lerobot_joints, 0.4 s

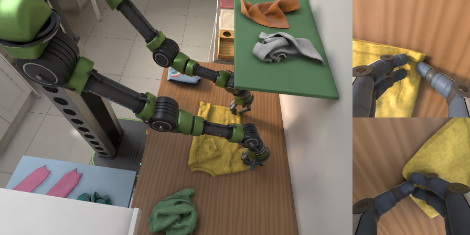R joints -2 46 34 -17 -43 -153, 778 -223 815, 0 0 -100, -96 28 0, 0, tips 0 -4 140, 12 7 143, -12 7 143. L joints -16 36 52 -15 -51 -156, 724 54 817, 1 0 -100, 100 3 1, 11, tips 0 16 145, 12 -13 146, -12 -13 146. Torso joints 626. Base. Camera 479 -593 1766, -7 51 -86, 99 14 0
{"right_j1.pos": -1.7, "right_j2.pos": 45.9, "right_j3.pos": 34.4, "right_j4.pos": -17.3, "right_j5.pos": -42.9, "right_j6.pos": -153.2, "right_grip.pos": 0, "right_thumb_x.pos": 0.0, "right_thumb_y.pos": -4.3, "right_thumb_z.pos": 139.6, "right_index_x.pos": 11.5, "right_index_y.pos": 6.6, "right_index_z.pos": 143.4, "right_middle_x.pos": -11.5, "right_middle_y.pos": 7.1, "right_middle_z.pos": 143.2, "left_j1.pos": -16.5, "left_j2.pos": 36.2, "left_j3.pos": 52.4, "left_j4.pos": -15.1, "left_j5.pos": -50.5, "left_j6.pos": -156.3, "left_grip.pos": 9, "left_thumb_x.pos": 0.0, "left_thumb_y.pos": 15.6, "left_thumb_z.pos": 145.1, "left_index_x.pos": 11.5, "left_index_y.pos": -12.7, "left_index_z.pos": 145.6, "left_middle_x.pos": -11.5, "left_middle_y.pos": -12.7, "left_middle_z.pos": 145.6, "t1.pos": 626.1, "forward.pos": 0.0, "left.pos": 0.0, "turn_left.pos": 0.0}

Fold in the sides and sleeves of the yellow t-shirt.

{"right_j1.pos": -1.8, "right_j2.pos": 44.5, "right_j3.pos": 36.6, "right_j4.pos": -17.1, "right_j5.pos": -43.7, "right_j6.pos": -153.4, "right_grip.pos": 0, "right_thumb_x.pos": 0.0, "right_thumb_y.pos": 7.9, "right_thumb_z.pos": 133.8, "right_index_x.pos": 11.5, "right_index_y.pos": -4.4, "right_index_z.pos": 139.4, "right_middle_x.pos": -11.5, "right_middle_y.pos": -3.6, "right_middle_z.pos": 138.9, "left_j1.pos": -16.7, "left_j2.pos": 35.1, "left_j3.pos": 53.7, "left_j4.pos": -15.2, "left_j5.pos": -50.9, "left_j6.pos": -156.1, "left_grip.pos": 0, "left_thumb_x.pos": 0.0, "left_thumb_y.pos": 8.6, "left_thumb_z.pos": 145.7, "left_index_x.pos": 11.5, "left_index_y.pos": -6.8, "left_index_z.pos": 146.8, "left_middle_x.pos": -11.5, "left_middle_y.pos": -6.8, "left_middle_z.pos": 146.8, "t1.pos": 625.9, "forward.pos": 0.1, "left.pos": 0.0, "turn_left.pos": 0.0}
